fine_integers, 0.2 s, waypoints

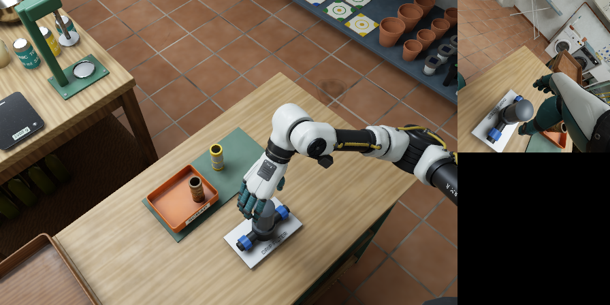R 442 -379 1076, -1 1 -100, 62 79 0, 90, tips 15 -6 124, 21 99 126, 4 99 125, -13 100 121, -28 99 105. Base. Camera 472 69 2012, 6 -53 -84, -100 -3 -5
44180,-37903,107601,-10221,-29604,-127,8982,1463,-570,12428,2135,9881,12564,404,9943,12524,-1281,9994,12136,-2766,9926,10504,0,0,0

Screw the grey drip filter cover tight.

43284,-37592,108563,-7617,-30365,-112,8987,1477,-631,12417,2139,9898,12560,406,9961,12524,-1277,9990,12140,-2759,9909,10546,0,-2,-4
